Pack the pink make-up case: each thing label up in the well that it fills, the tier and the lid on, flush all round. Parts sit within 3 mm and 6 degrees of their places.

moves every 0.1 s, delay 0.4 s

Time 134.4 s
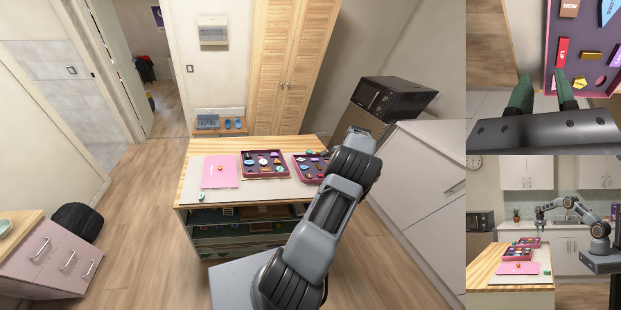C541 R623640380500600500477500597033e571572317

R502501501 B500500492
B501500482
B501500471
R501499498 B501500460
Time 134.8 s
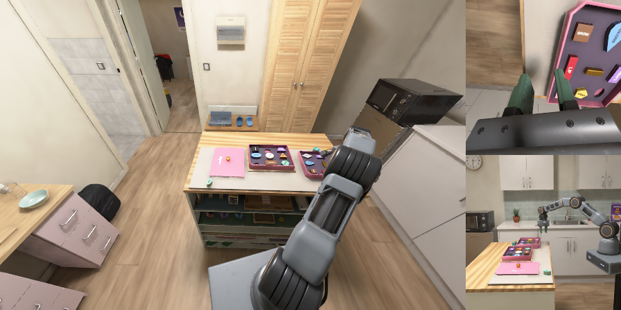C541 R623640380500600500477500597033e570572316

R501500499500501500500 B500500451
B500500443
B500500436
R501500500 B500500430
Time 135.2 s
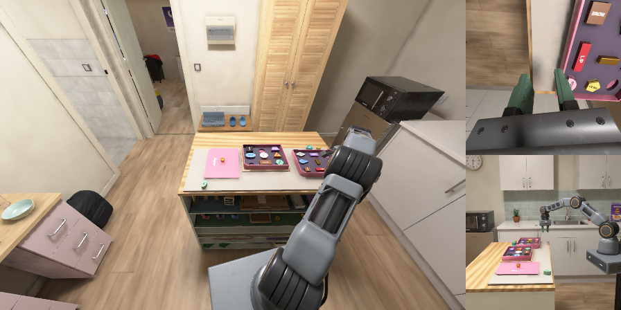C542 R624641380500600500477500597033e571572316

B500500426
B500500422
B500500421
B500500421
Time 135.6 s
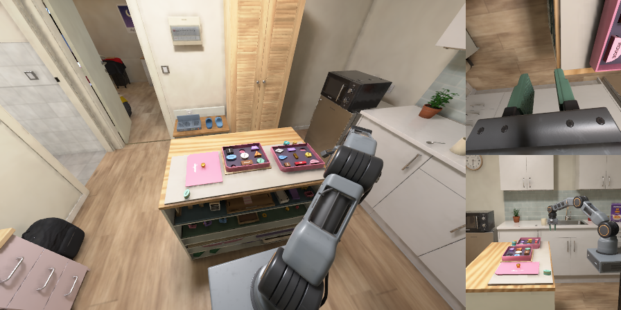C542 R624641380500600500477500597033e571572316

B500500424
B500500427
B500500431
B500500438
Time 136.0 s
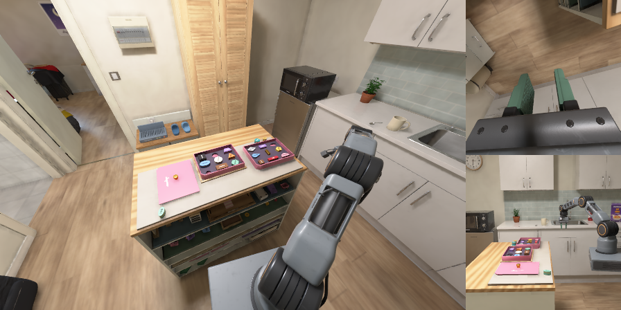C542 R624641380500600500477500597033e569572317

B500500446
B500500455
R499500501 B500500464
B500500474
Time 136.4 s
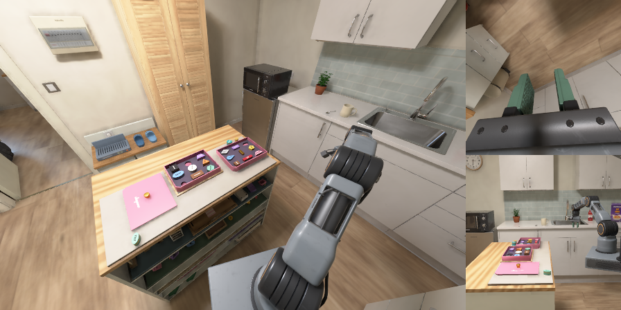C542 R624641380500600500477500597033e571572316

B500500484
R499500500 B502500492
B512500487
R499500501 B528499472
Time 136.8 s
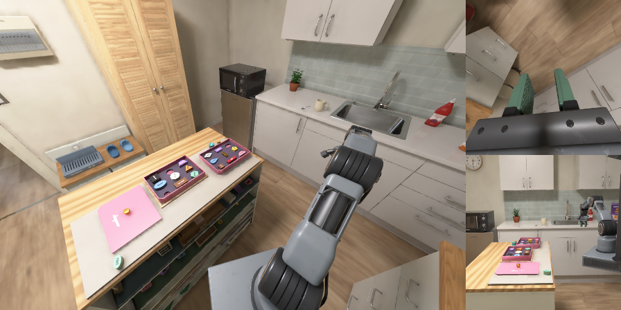C542 R624641380500600500477500597033e571572316

R500501502 B541498457
R501501502 B547498451
B544498455
B534499465
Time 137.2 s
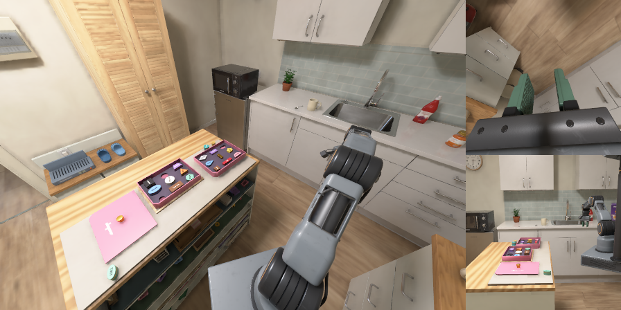C541 R623640380500600500477500597033e571572317

B518500483
R499499498 B506500500
B503500513
B506500525
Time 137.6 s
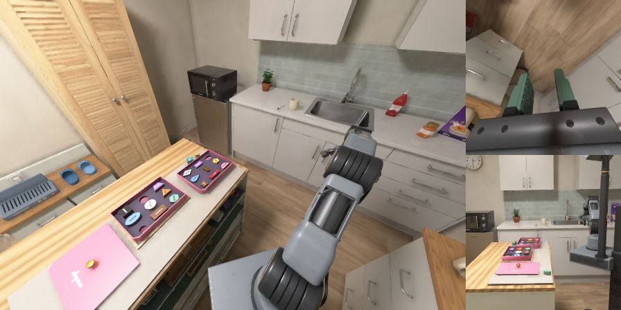C542 R624641380500600500477500597033e571572315

R499500503500499500500 B510500536
B513501546
R499500500 B516501555
B518501563
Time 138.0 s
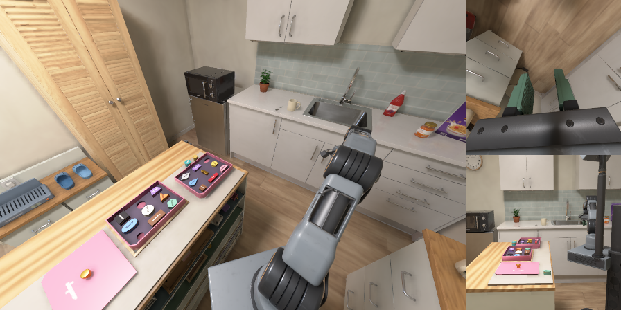C541 R623641380500600500477500597033e571572316

R499500501 B520501568
B522502574
R499500501 B523502577
B523502578
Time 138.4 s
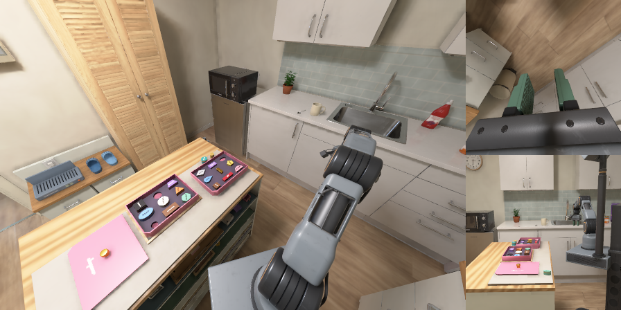C542 R623641380500600500477500597033e572572314

B522502577
B522502576
B521502570
B520501565
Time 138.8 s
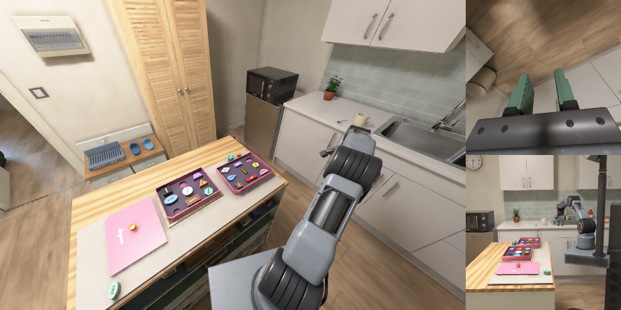C542 R623641380500600500477500597033e570572316

B517501558
B515501551
B512501542
R501500499 B509501530
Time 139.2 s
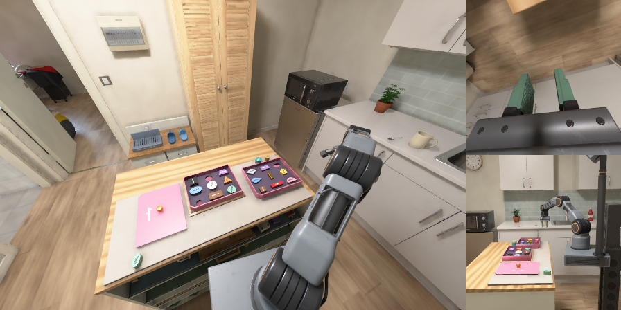C542 R623641380500600500477500597033e570572316

B506501519
hold
R501500499
hold
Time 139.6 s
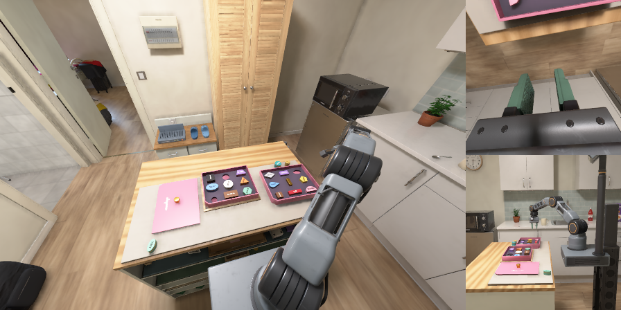C542 R623641380500600500477500597033e571572316

hold
hold
hold
R491500508500505500500 B500500500
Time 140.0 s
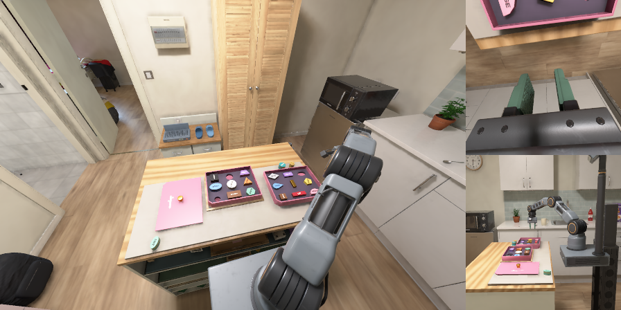C541 R623641380500600500477500597033e571572316

R481500517500512500500
R472501526500518500500
R466502531500522500507
R461504535500525500500
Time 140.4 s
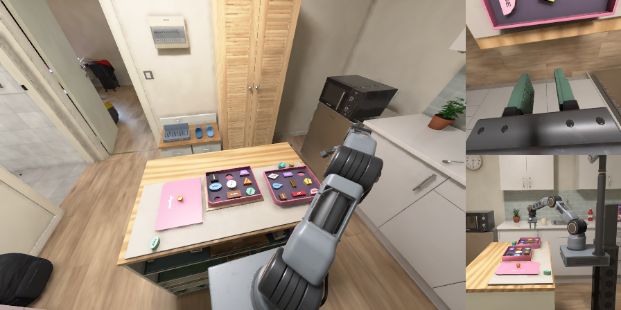C541 R622641381500600500480500598033e570572317

R460507536500528500500
R460511536500529500500
R461515535500528500500
R465519532500527500500
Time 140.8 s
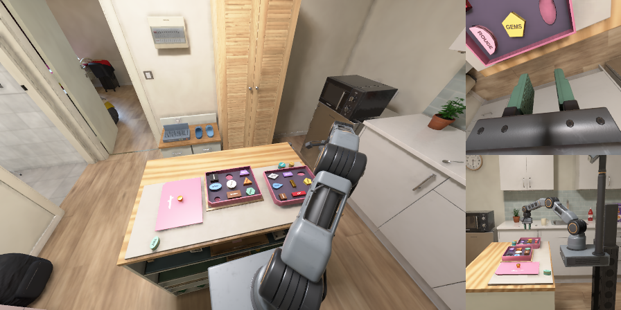C542 R605642396500600500517500599033e564575323

R472522527501525500500
R482523517501521500500
R490520509500516500500
R496511504500509500500
